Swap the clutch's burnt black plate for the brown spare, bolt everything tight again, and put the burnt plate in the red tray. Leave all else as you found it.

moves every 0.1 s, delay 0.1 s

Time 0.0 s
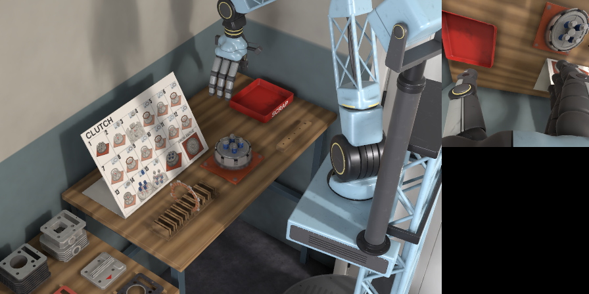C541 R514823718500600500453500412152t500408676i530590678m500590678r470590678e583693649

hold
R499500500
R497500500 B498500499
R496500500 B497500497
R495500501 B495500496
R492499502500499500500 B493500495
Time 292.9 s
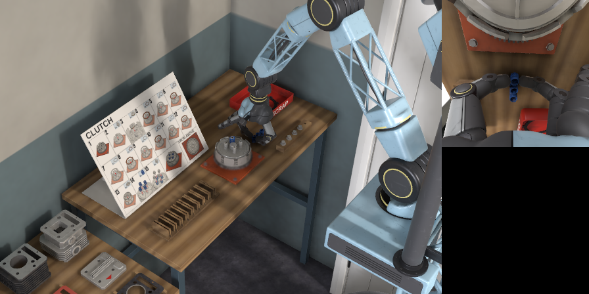C541 R534874699497600503421496561014t500479658i530623659m500516660r470622659e578711642

R500497500i500492506m500494498r500492506
R500493500i500492506r500492506
R500489500i500493505r500492505
R500484500i500493504r500492505
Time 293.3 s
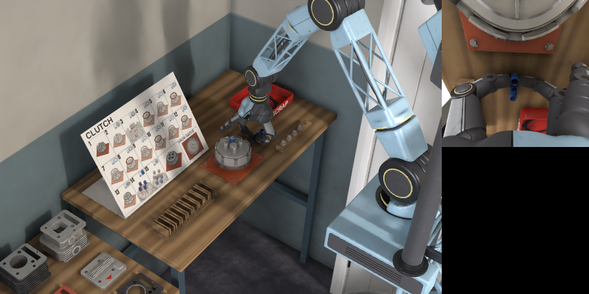C541 R534872699497600503421496561013t500479657i530613667m500515659r470613666e578711641

R499481499500501500500i500497502r500492505
R497478496499504500500i500497502r500492505
R494476493499508500500i500495503r500492504
R490472489499514500500i500497502
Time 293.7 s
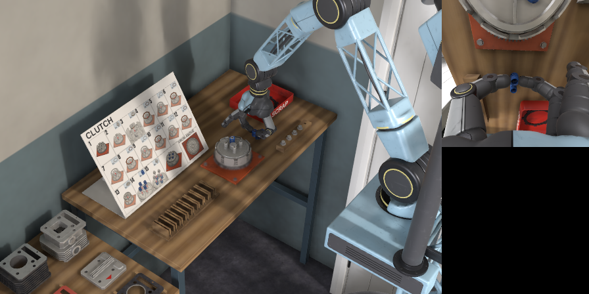C541 R533865698497600503422496562013t500479657i530608670m500515660r470603672e581707637

R486469484500519499500
R482469480500522499500i500499500r500496502
R478473475499524499500i500500499
R473480470499524499500
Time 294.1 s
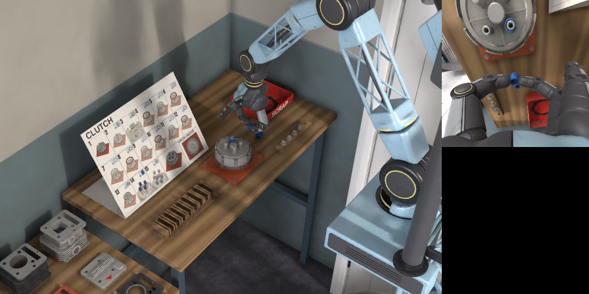C541 R529855693498600503436496577013t500479657i530605672m500515660r470598675e581702626

R468487465499524500500i500497502
R466495462499523500500i500493503
R469501465499521500500
R476505472499517499500i500497501
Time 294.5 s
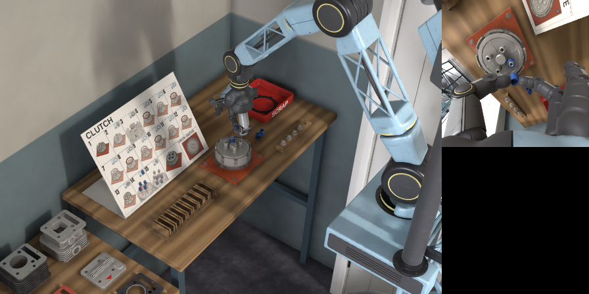C541 R516847679499600503470497595013t500479657i530601674m500515660r470594677e576700615

R484505482499511500500i500497501
R492504491500506500500
hold
hold
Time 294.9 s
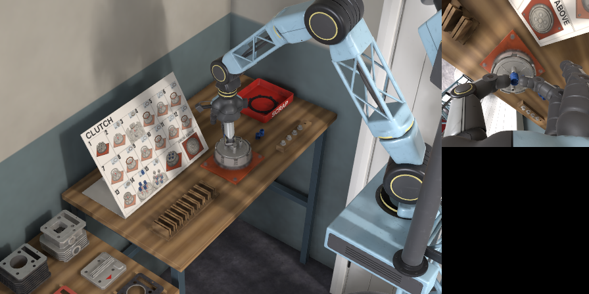C541 R509849671500600502487498599013t500479657i530596676m500515660r470594677e571702610

hold
hold
hold
R500501500
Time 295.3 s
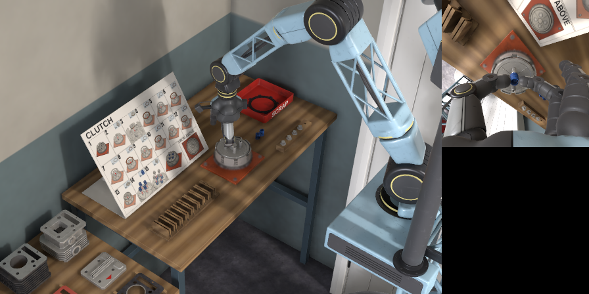C541 R508849671500600502488498599013t500479657i530595676m500515660r470594677e571702610

R500503500
R500505500
R500506500
R501507501
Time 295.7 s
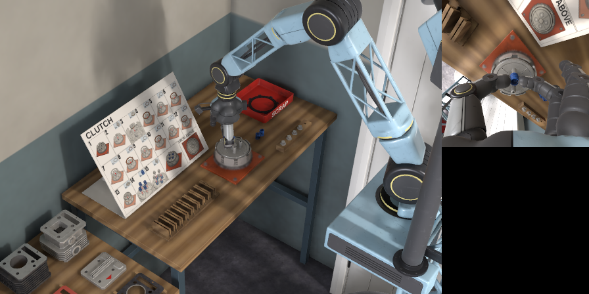C541 R508851671500600502487498599013t500479657i530595676m500515660r470594677e570703611

R500508500
R500510500
R500511500
R500510500
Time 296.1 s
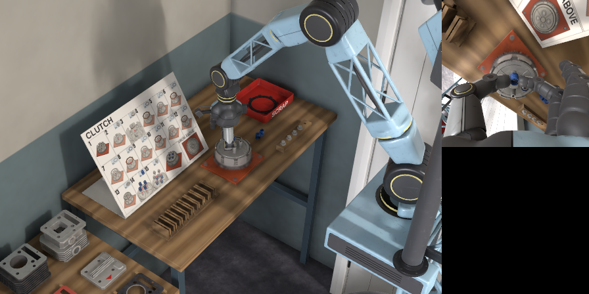C541 R508854671500600502488498599013t500479657i530595676m500515660r470594677e569704612

R500507500
hold
R500501500
hold
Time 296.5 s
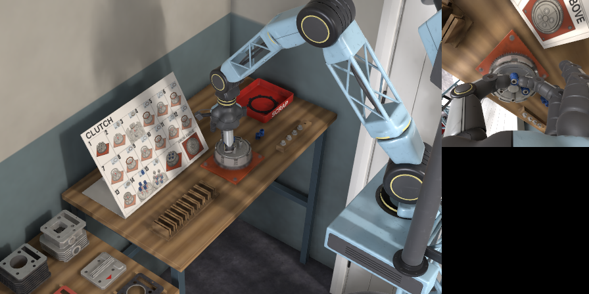C541 R508857671500600502488498599013t500479657i530595676m500515660r470594677e567705613

hold
Rt500502500m500497499
Rt500499500m500499500
Rm500501500
hold
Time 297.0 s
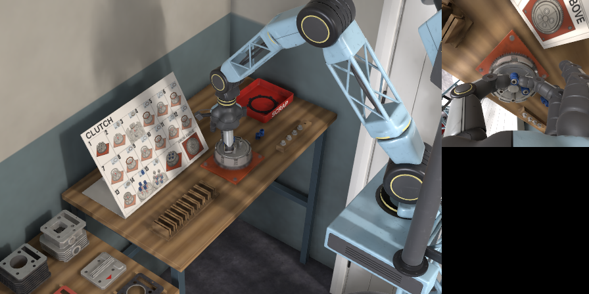C541 R508857671500600502488498599014t500479658i530595676m500516660r470594677e567705613

R501498500t500499500m500501500
R501496500t500499500m500501500
R500492500t500494500i500502499m500506499r500502499
R500489500t500494500i500515492m500507500r500516491
